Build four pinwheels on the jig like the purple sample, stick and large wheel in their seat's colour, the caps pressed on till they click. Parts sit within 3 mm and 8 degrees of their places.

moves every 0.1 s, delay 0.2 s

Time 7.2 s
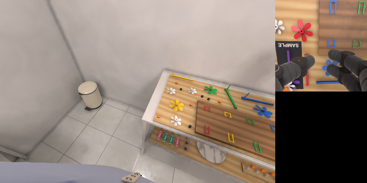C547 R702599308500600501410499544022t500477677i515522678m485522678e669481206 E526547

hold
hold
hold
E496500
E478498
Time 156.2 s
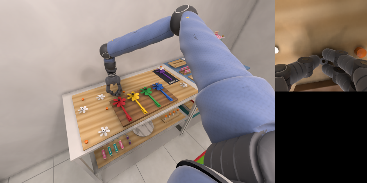C542 R454659417498600500597502525002t500486678i515510679m485512679e551528391 E472541

Rm500498500
hold
hold
R503493499
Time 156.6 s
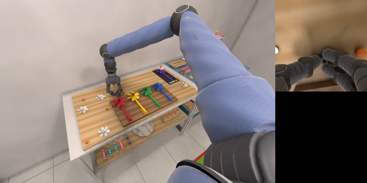C542 R454659417498600500597502525002t500488677i515512678m485513678e551528391 E472541

R508485500
R524478504
R541475508
R554477511e546486492
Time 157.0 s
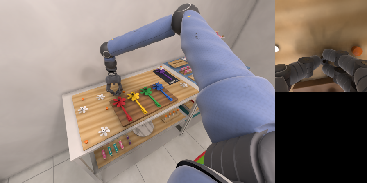C542 R455656417498600500597502525002t500488677i515512678m485513679e553527391 E472541

R559481512e549488490
R561483513500500499500e550491488
R561483512e550495487
R561482512e548495485
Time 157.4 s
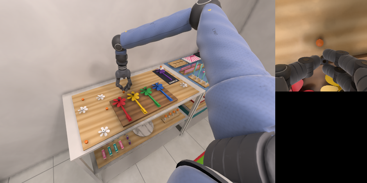C542 R476646422498600500597502525002t500488677i515512678m485513679e573521387 E472541

R560482513e548495483
R561483513e545496482
R561483513
R561483512500500498500
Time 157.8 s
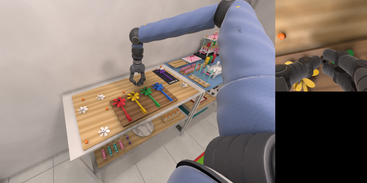C542 R502639428498600500597502526002t500488677i515512678m485513679e595518380 E472541

R559485512
R552493510
R542502508e522506489
R525509505
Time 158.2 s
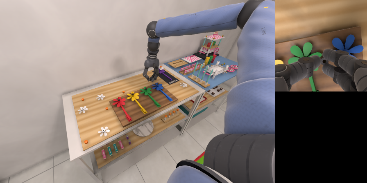C542 R528632433499600500597501526002t500488677i515512678m485513679e614519371 E472541

R510511502
R502508499
hold
hold
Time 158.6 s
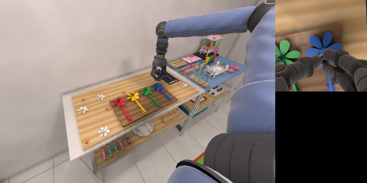C542 R540635436499600500597501526002t500488677i515512678m485513679e620522368 E472541

hold
R500500499
R499501499
R499503498
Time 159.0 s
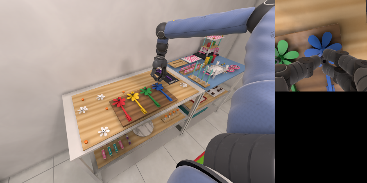C542 R540635436499600500597500526002t500488677i515512678m485513679e621522368 E472541

R499508497
R499513497
R500512498
R500506499
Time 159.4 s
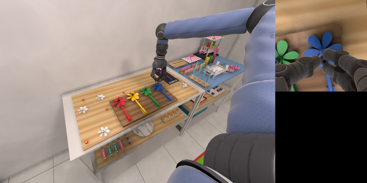C542 R540637436500600500597500526002t500488677i515512678m485513679e620522368 E472541

hold
hold
R499506499
R499512499
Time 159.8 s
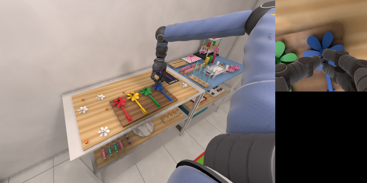C542 R540640435500600500597500526002t500488677i515512678m485513679e620524369 E472541

R500515498
R500512498t500502499
R500507499t500501500m500499500
Rt500499500i500501500m500501500
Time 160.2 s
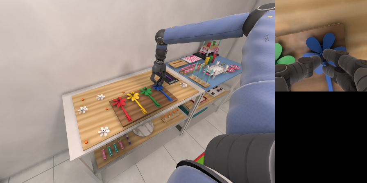C542 R540644435500600500597500525002t500488677i515512678m485513679e620526369 E472541

Rt500498500i500503500m500502500
Rt500496500i500504500m500504500
Rt500495500i500505500m500505500
Rt500494500i500507500m500506499
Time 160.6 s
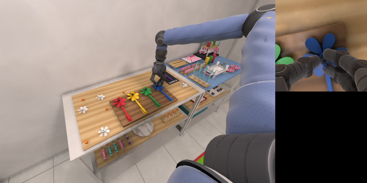C542 R540646436500600500597500525005t500487677i515513678m485514679e620526370 E472541

Ri500503500m500503499
Rm500500499
hold
R499499498
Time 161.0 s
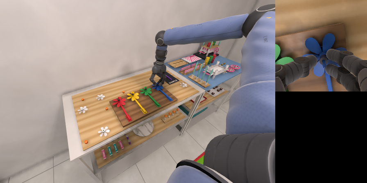C542 R540646436500600500597500525016t500480677i515519678m485519678e620526370 E472541

R499494498
R500488499t500497500i500503500m500502500e500493498
R500479500
R500474500i500502500
R500478500
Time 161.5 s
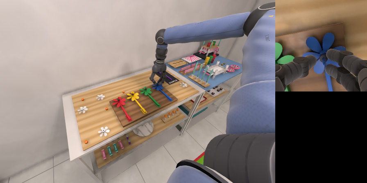C542 R540643435499600500597500525018t500479677i515520678m485519678e620525369 E472541

R500486500
R500494499
hold
hold
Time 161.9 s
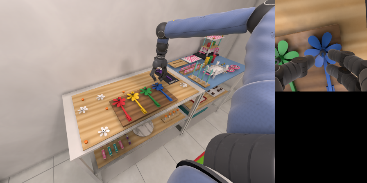C542 R540635436499600500597501525021t500478677i515521678m485521678e621522368 E472541

R497494498
R491488495
R473488488500502500500
R456493481500503499500e474489512
R443499477500504499500e464487516
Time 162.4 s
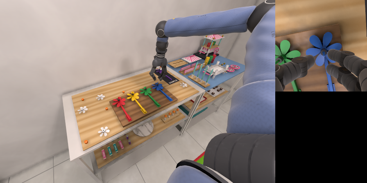C542 R539632435499600500597500526021t500478677i515521678m485521678e620521368 E472541

R438504475500504499500
R437507474500504500500
R438507474500504500500t500501500i500499500m500499500
R438507473500505500500e453497517
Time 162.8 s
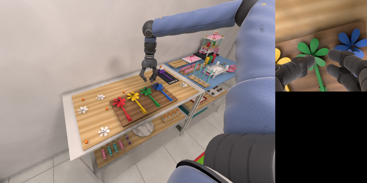C542 R517632427501600500598499520021t500478677i515521678m485521678e606516374 E472541

R437507473500505500500e449497516
R436506474500504500500e448498514
R437507474500504500500e447501513
R437507474500504500500e446502511
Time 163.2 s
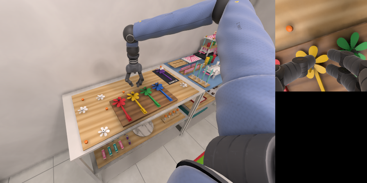C542 R490635417502600500599498513019t500478677i515520678m485520678e585515382 E472541

R437507474500504500500e445503509
R437507473501504500500e443504506
R438507473501504500500e442506504
R438506474500504500500e443508502
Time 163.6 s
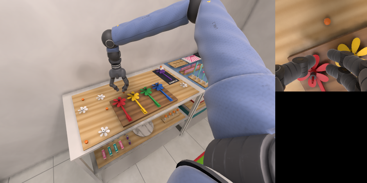C542 R464638406503600500600497508019t500478677i515520678m485520678e561515387 E472541

R437506474500504500500e441508499
R437507474500505500500e439508496
R437507474501505500500e439509493
R437508474501504500500e439510490
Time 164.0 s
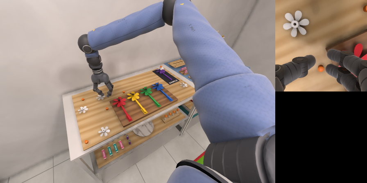C542 R438640396504600500600496501019t500478677i515520678m485520678e535517388 E472541

R439510474500504500500e441513488
R448516477500503500500e449517489
R459522482501503501500e460519491
R476521489
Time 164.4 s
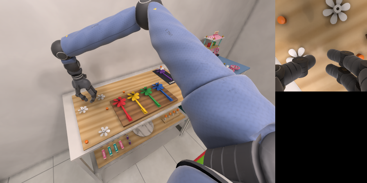C542 R411644386505600499600495495019t500478677i515520678m485520678e509521384 E472541

R490517496
R499509499
R501504499
R500500499500500500500
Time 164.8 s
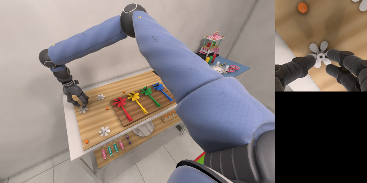C542 R400652381505600500600495492019t500478677i515520678m485520678e497527382 E472541

hold
hold
hold
hold
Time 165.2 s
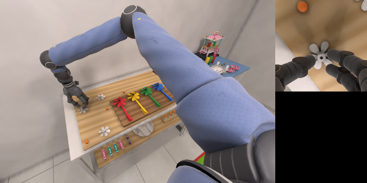C542 R399653381505600500600495492019t500478677i515520678m485520678e497528382 E472541

R501501499
R501501499
hold
hold
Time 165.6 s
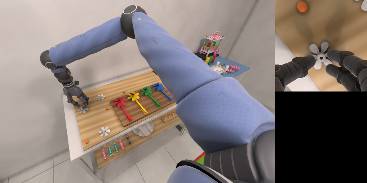C542 R400653381505600500600495492019t500478677i515520678m485520678e497528382 E472541

R498506498
R497512497
R498514497
R499512499
